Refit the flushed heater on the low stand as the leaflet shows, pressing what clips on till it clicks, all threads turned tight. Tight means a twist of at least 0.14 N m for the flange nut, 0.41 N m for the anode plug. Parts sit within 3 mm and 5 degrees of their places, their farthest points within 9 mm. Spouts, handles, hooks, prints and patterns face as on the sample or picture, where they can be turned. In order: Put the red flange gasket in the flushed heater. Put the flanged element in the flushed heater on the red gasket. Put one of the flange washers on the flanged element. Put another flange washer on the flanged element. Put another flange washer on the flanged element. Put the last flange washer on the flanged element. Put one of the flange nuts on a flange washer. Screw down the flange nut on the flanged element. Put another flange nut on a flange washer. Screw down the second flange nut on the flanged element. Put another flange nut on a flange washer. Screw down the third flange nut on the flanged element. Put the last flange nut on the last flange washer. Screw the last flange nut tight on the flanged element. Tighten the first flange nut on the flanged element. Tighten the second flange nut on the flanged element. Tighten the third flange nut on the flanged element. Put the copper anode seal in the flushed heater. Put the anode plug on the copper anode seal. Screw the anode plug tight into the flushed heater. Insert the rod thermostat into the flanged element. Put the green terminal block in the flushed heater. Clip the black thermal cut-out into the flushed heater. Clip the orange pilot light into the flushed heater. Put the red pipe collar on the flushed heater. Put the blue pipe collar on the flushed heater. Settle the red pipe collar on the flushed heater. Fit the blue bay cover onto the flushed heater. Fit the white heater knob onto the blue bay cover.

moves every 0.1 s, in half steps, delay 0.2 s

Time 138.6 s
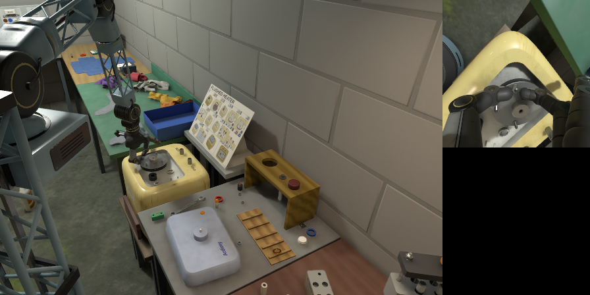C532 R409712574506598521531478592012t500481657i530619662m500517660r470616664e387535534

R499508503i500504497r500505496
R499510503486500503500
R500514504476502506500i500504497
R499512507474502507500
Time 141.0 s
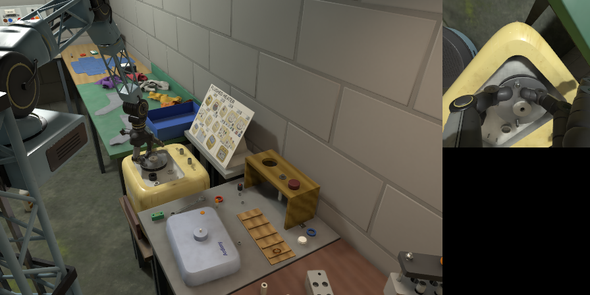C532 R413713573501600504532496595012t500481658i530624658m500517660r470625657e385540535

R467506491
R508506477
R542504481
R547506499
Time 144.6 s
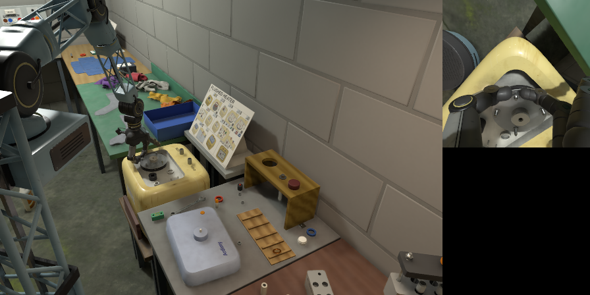C532 R406714575501600503532496595013t500481658i530624658m500517660r470625657e379540535

R521510493
Rm500497499
Rm500498499
R500504504m500499500
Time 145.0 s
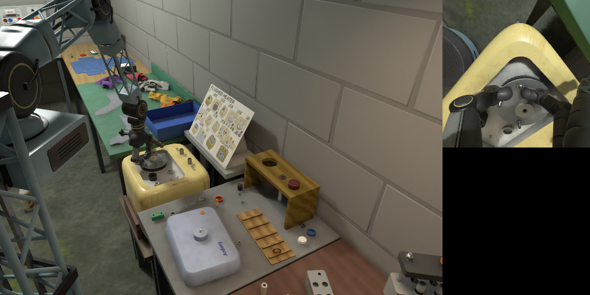C532 R412714572501600504532496595013t500481658i530624658m500517660r470625657e385539535

R507504512
R508506523m500501500
R482506526
R453506523
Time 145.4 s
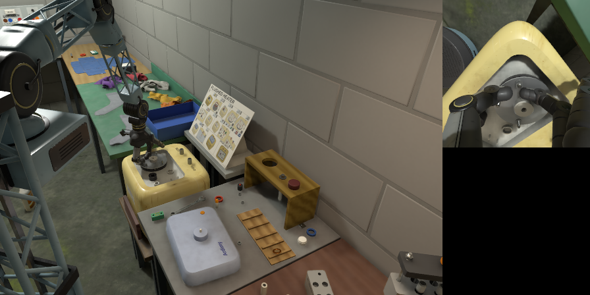C532 R413714573501600504532496595011t500481658i530624658m500516660r470625657e385539535

R449506507
R467506493
R509506479
R542504481
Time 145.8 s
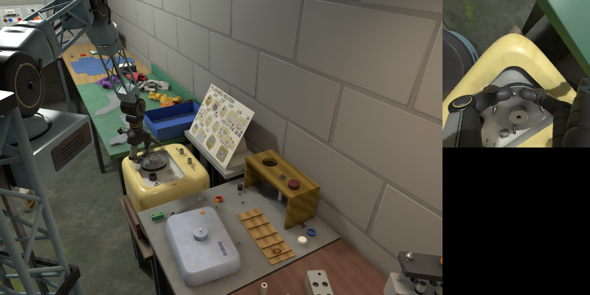C532 R407714576501600504532496595013t500480658i530624658m500517660r470625657e380540535

R549506498e627486485
R530510513m500496499e603496489
R489510526m500498500e569494492
R456508524e545488494
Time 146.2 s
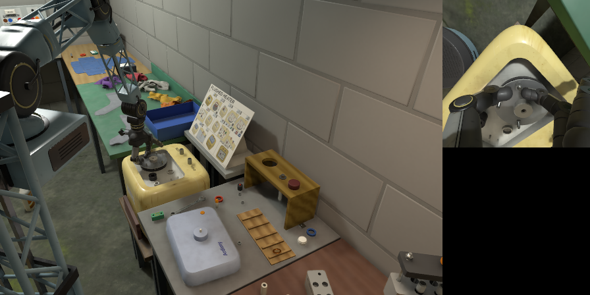C532 R412713573502600504532496595014t500481658i530624658m500518660r470625657e384539535

R450506509e544480492
R467506493e563476490
R509506479e602474487
R542504481e633476484
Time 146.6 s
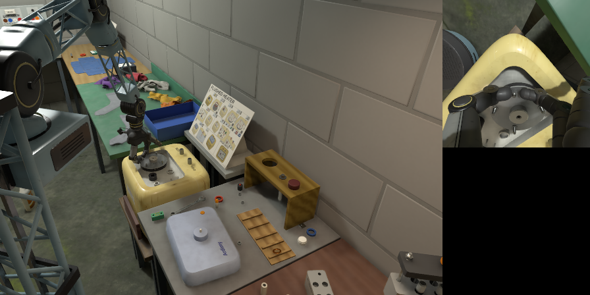C532 R407714576501600504532496595013t500480658i530624658m500516660r470625657e379541535

R548506496e627484485
R528510514
R489510526
R457508526
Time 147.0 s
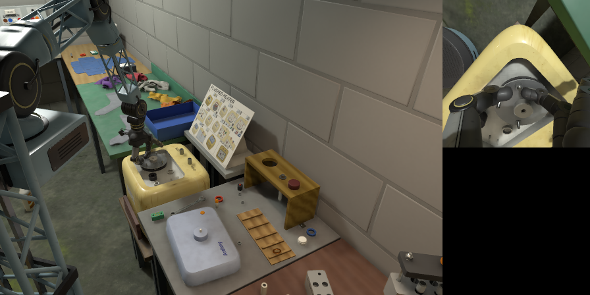C532 R412714572502600504532496595013t500481658i530624658m500518661r470625657e384540535

R450506509
R467506493
R509506479
R542504481
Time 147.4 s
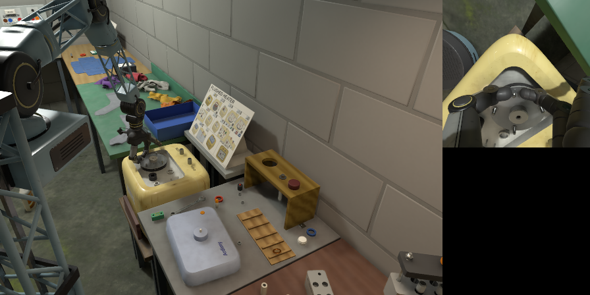C532 R407714576501600504532496595013t500480658i530624658m500516660r470625657e379541535

R549506498
R530510513
R489508526
R456508524
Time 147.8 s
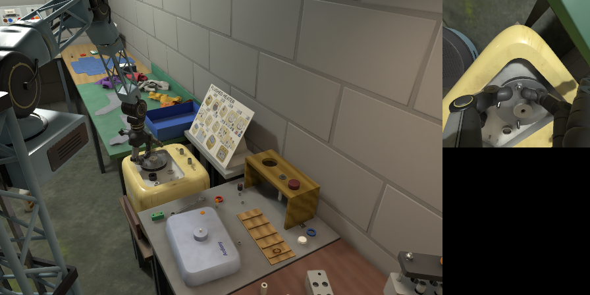C532 R412714573502600504532496595013t500481658i530624658m500518661r470625657e384540535

R449506507
R467506493
R510506481
R541504480
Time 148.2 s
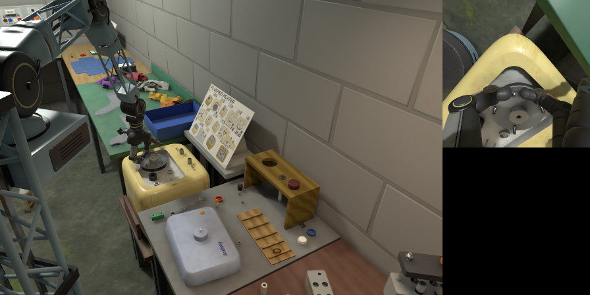C532 R407714576501600504532496595013t500480658i530624658m500516660r470625657e380541535

R541506487
hold
Rm500497498
hold
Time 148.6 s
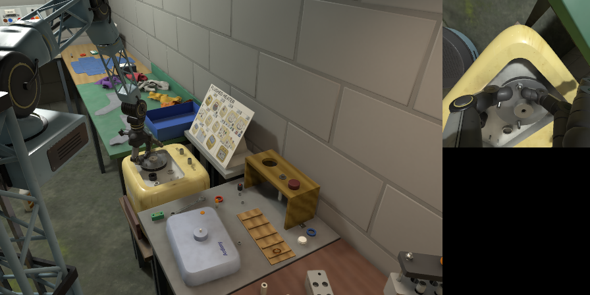C532 R412714572502600504532496595014t500481658i530624658m500518661r470625657e384539535

R502506504m500499499
R507506512
R508504523m500501501
R483504528
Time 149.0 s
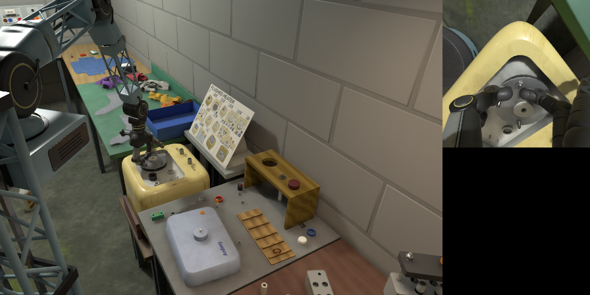C532 R412714572501600504532496595011t500481658i530624658m500516659r470625657e385540535

R453506523
R448506508
R466506496
R508506482
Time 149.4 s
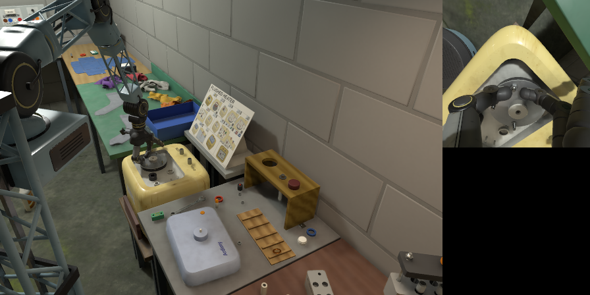C532 R410714575501600503532497595014t500480658i530624658m500516660r470625657e382541535

R542504481
R548506496
R528510514m500497499
R488510527m500499499
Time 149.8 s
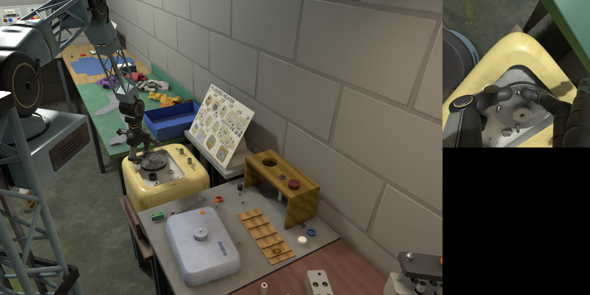C532 R410713573502600504532496595014t500481658i530624658m500519661r470625657e382539535

R456506524
R448506508
R468506495
R510506481
